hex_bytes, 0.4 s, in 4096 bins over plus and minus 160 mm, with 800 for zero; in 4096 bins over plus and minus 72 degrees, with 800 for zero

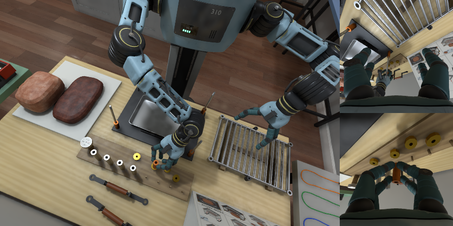R 47 649 153, -39 87 -31, 61 -1 -80, 2, tips 19 -10 129, 19 8 128, -19 15 131, -19 -16 131. L 359 510 239, -25 96 -13, 47 0 -88, 105, tips 19 61 131, 19 -60 132, -19 -60 131, -19 60 131. Base. Camera 744, 11 87 49, 99 -13 0

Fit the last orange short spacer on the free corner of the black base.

7F24055E192B7F69FFFCE8008008008008008008008008008008008009458C28AA8CF860B650DA800800800800800800800800800800800800800800800
